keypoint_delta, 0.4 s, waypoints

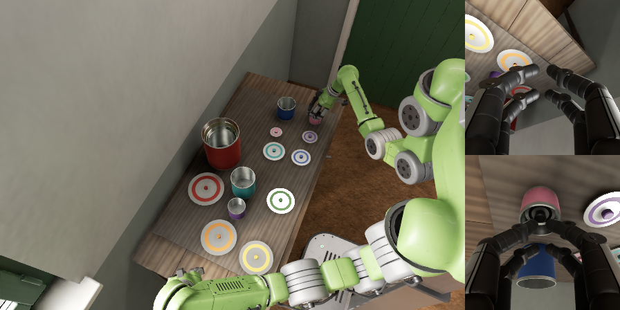R 302 1095 915, -36 93 8, -22 0 -98, 8, tips 18 -12 147, 18 12 146, -18 11 147, -18 -12 147. L -183 923 170, -10 93 36, -96 0 -27, 8, tips 18 12 146, 18 -12 147, -18 -11 146, -18 11 146. Base. Camera 1167, -5 84 54, 100 6 0

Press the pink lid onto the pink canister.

R499485500501499505500499496t500500500i500501500m500501500r500500500 L500500500496500498504500501t500500500i500499500m500500500r500500500 B500500500
